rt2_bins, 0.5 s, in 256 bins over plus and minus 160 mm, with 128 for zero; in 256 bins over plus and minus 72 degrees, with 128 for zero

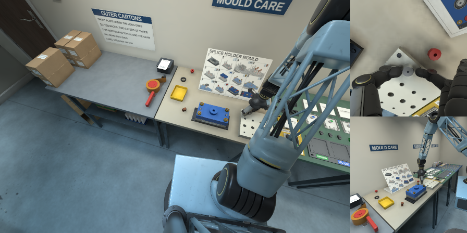R 578 -225 10, 2 -3 -100, 51 -86 4, 30, tips 0 -27 158, 30 124 157, 0 26 160, -30 124 157. Base. Camera 8 213 788, 51 7 -86, 14 -99 0

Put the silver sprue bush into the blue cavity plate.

0 128 128 123 128 128 128 239 128 129 127 128 125 129 128 122 126 128 124 131 128 128 128
